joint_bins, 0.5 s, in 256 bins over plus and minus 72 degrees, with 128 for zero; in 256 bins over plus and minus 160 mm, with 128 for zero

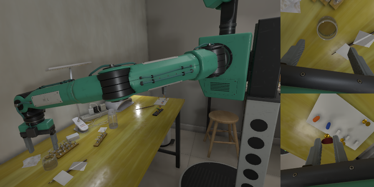R joints 63 46 -73 111 72 -94 6, 527 -208 844, 0 0 -100, 83 -56 0, 23. L joints 83 63 -94 45 95 -81 -67, 607 733 862, -1 0 -100, -76 -65 1, 88. Torso joints 602. Base. Camera -62 921 1234, 57 -77 -29, -81 -58 -7

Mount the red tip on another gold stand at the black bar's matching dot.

132 103 120 127 125 124 125 0 128 128 128 128 128 128 128 204 128 128 128 128
